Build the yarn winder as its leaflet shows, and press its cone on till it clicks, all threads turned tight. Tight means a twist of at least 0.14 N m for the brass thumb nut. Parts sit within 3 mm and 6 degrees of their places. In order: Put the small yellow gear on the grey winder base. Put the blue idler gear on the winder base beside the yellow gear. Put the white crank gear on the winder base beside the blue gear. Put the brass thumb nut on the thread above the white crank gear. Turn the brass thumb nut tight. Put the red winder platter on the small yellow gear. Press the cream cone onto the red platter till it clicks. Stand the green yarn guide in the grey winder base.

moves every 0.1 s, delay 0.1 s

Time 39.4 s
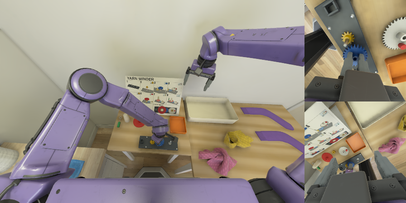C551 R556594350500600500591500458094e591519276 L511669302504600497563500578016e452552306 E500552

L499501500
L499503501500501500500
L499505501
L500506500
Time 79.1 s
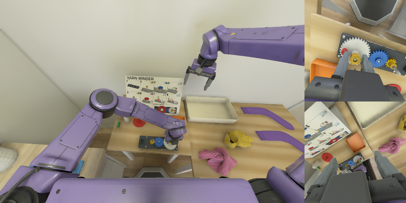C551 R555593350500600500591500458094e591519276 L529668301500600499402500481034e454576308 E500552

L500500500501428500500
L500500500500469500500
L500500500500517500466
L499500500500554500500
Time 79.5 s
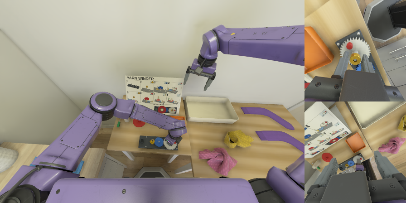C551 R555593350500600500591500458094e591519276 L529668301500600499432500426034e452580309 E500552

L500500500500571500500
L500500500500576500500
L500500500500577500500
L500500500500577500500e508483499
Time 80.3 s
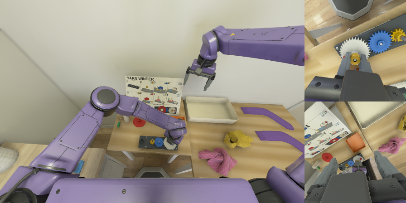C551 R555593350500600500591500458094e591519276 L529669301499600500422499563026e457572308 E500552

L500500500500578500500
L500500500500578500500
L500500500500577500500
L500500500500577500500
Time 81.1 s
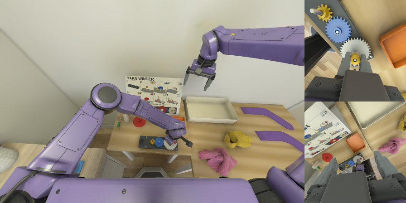C551 R556593350500600500591500458094e591519276 L529669301500600501582499558026e459567307 E500552

L500501500500578500500
L500501500500578500500
L500501500500577500500
L500500500500577500500
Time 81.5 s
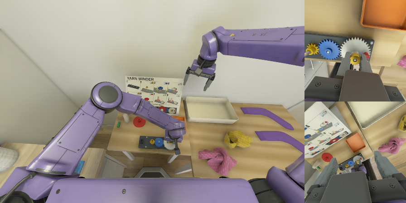C551 R555594350500600500591500458094e591519276 L529669301501600500597499475026e460566306 E500552

L500500500500574500500
L500500500500554500500
L500500500500532500500
hold
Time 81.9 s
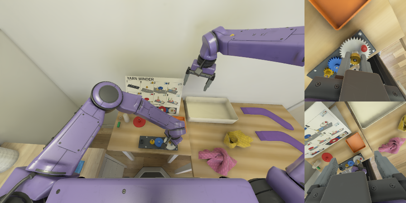C551 R555594350500600500591500458094e591519276 L529669301501600500559499419026e461565306 E500552

hold
hold
hold
L500500500500501500512
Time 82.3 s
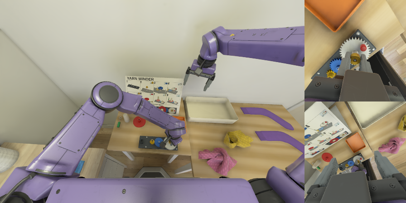C551 R555594350500600500591500458094e591519276 L529669301501600500551500414026e461565306 E500552

hold
hold
L500500500500501500500
L499493500500499500500
L497480500500496500500
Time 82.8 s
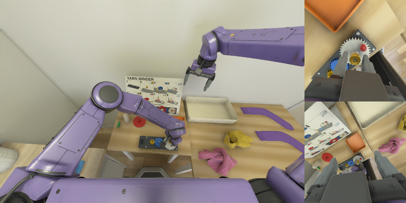C551 R555594350500600500591500458094e591519276 L529669301500600500550500413038e461565306 E500552

L490470506500491500500
L479469515500485500500
L467476527500482500511e467479504
L457487537500481500500
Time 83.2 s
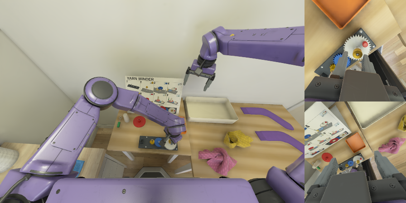C551 R555594350500600500591500458094e591519276 L526662303501600500557500418038e456560307 E500552

L451497542500483500500
L447504543500483501500
L445509541500484501500
L444511540500483501500
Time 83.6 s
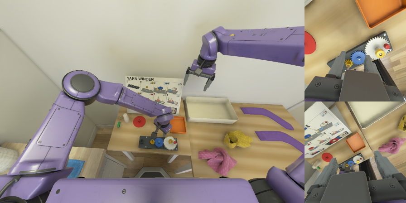C551 R555594350500600500591500458094e591519276 L512659315501600500572500431049e443556308 E500552

L443511540500483500500
L443509541500482500500
L444508542500481500500
L444508542500481501500
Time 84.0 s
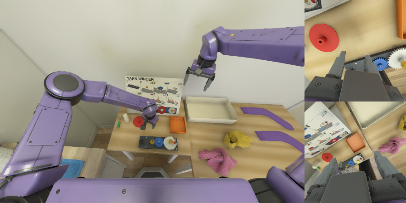C551 R555594350500600500591500458094e591519276 L494662329501600500584500446049e429557308 E500552

L451514537500482501500
L461523528500485501500
L474525517501490500500
L486518509
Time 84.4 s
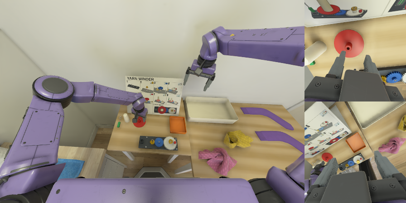C551 R556594350500600500591500458094e591519276 L478667341500600500593500464049e420561307 E500552

L494508503501498500500
hold
L500500500
hold
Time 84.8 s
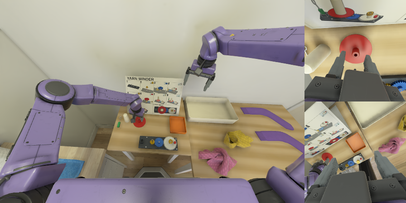C551 R555594350500600500591500458094e591519276 L474671343500600500595500468049e419564307 E500552

L501501500500500500493
L501507500
L501515500500500500487
L501520501
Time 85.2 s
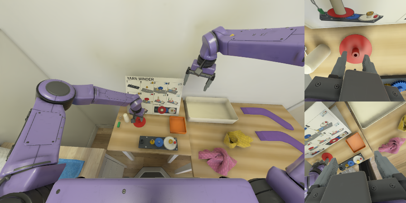C551 R555594350500600500591500458094e591519276 L474671343500600501595500468042e419564308 E500552

L501521500
L501515501
L501509500
hold
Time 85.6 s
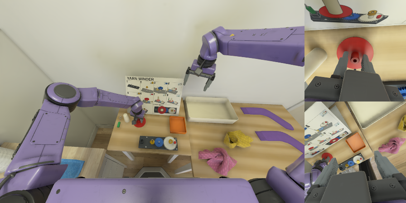C551 R555594350500600500591500458094e591519276 L474677344500600500595500468036e421568308 E500552

hold
hold
L500500500500500500464
hold
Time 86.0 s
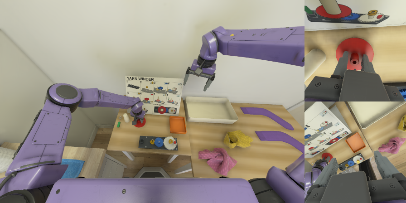C551 R555594350500600500591500458094e591519276 L475679344500600501595500468036e421569309 E500552

hold
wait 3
L504488493
L510476486e500479498
L518466475e502470497
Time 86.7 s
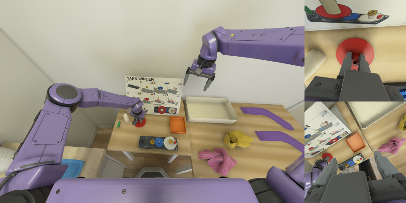C551 R555594350500600500591500458094e591519276 L475678343500600500595500468020e421569308 E500552

L525463465
L529462458
L529462455
L529465452499499500500
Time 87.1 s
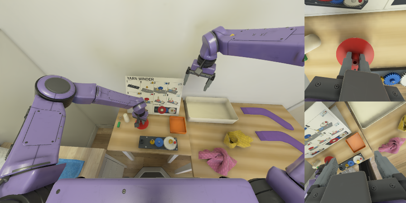C551 R556594350500600500591500458094e591519276 L480669336500600501595500468020e422559307 E500552

L529470450
L530480447
L529491446
L527503451
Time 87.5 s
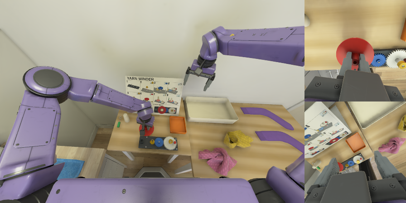C551 R555594350500600500591500458094e591519276 L490658320500600501595500469020e426551306 E500552

L522512460
L514512475
hold
L502503496
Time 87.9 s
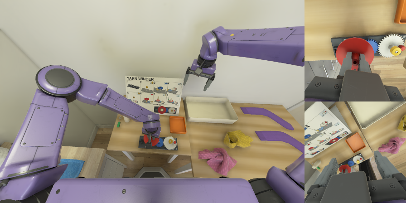C551 R555594350500600500591500458094e591519276 L498658305500600500595500469020e433551307 E500552

hold
hold
hold
L500501501
L500503501
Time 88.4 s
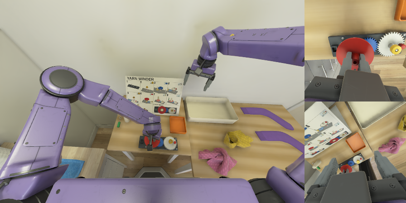C551 R555594350500600500591500458094e591519276 L499660303500600500595500469020e434552307 E500552

L500505501
L500506501
L500506500
L500506500
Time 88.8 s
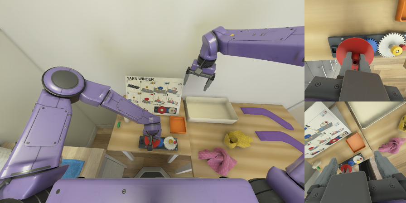C551 R555594350500600500591500458094e591519276 L499661303500600500595500469020e434553308 E500552

L500506500
L500507500
L500507500
L500507500
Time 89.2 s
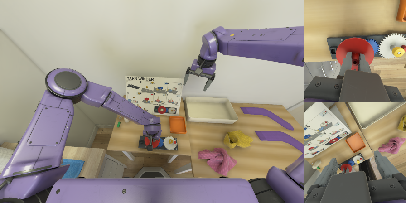C551 R555594350500600500591500458094e591519276 L499663303500600500595500469020e435554308 E500552

L500507500
L500507500
L500507500
L500506500
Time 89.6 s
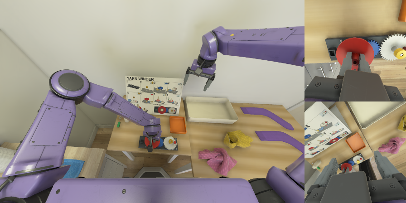C551 R555594350500600500591500458094e591519276 L499666303500600500595500469020e436556308 E500552

L500507500
L500507500
L500506500
hold
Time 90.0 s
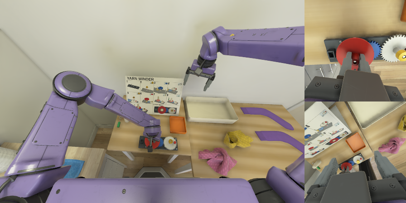C551 R555594350500600500591500458094e591519276 L499668303500600500595500469020e437557309 E500552

hold
hold
L500501500500500500513
hold
